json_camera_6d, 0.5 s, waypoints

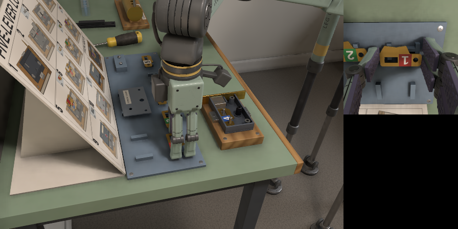R 13 42 639, -2 77 63, 23 62 -75, 55. Camera 467, 3 -77 -63
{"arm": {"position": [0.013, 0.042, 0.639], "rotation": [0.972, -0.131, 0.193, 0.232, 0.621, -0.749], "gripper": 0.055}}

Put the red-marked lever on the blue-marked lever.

{"arm": {"position": [0.050, 0.000, 0.634], "rotation": [0.973, -0.130, 0.193, 0.231, 0.620, -0.749], "gripper": 0.046}}
